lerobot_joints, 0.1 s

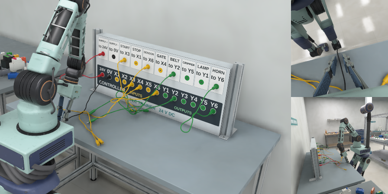R joints -5 37 20 123 -3 42 -150, 295 159 27, -37 3 -93, 6 100 0, 24. Torso joints 347. Base. Camera -715 -863 796, 79 46 -41, 52 -85 6
{"j1.pos": -5.0, "j2.pos": 36.6, "j3.pos": 20.1, "j4.pos": 122.9, "j5.pos": -3.1, "j6.pos": 41.8, "j7.pos": -150.3, "grip.pos": 17, "t1.pos": 347.2, "forward.pos": 0.0, "left.pos": 0.0, "turn_left.pos": 0.0}

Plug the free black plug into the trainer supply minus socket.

{"j1.pos": -5.2, "j2.pos": 37.5, "j3.pos": 19.9, "j4.pos": 122.8, "j5.pos": -3.4, "j6.pos": 40.9, "j7.pos": -150.1, "grip.pos": 17, "t1.pos": 347.2, "forward.pos": 0.0, "left.pos": 0.0, "turn_left.pos": 0.0}
